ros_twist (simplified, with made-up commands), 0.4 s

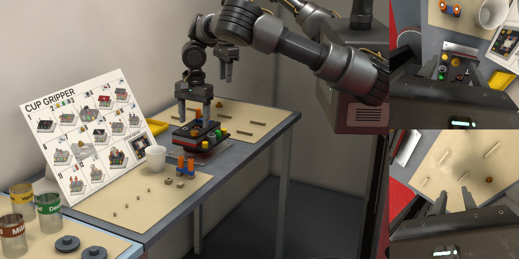R 442 -277 171, 0 0 -100, 49 -87 0, 36. L 538 73 136, 0 0 -100, 88 -47 0, 73. Base. Camera 455 1579 728, 5 -92 -38, -100 -5 0

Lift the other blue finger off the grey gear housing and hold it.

right_twist: {linear: {x: 0.000, y: 0.000, z: 0.000}, angular: {x: 0.00, y: 0.00, z: 0.00}}
right_gripper: {position: 0.036}
left_twist: {linear: {x: -0.037, y: -0.210, z: 0.047}, angular: {x: 0.00, y: 0.00, z: 0.00}}
left_gripper: {position: 0.073}
cmd_vel: {linear: {x: 0.000, y: 0.000}, angular: {z: 0.000}}
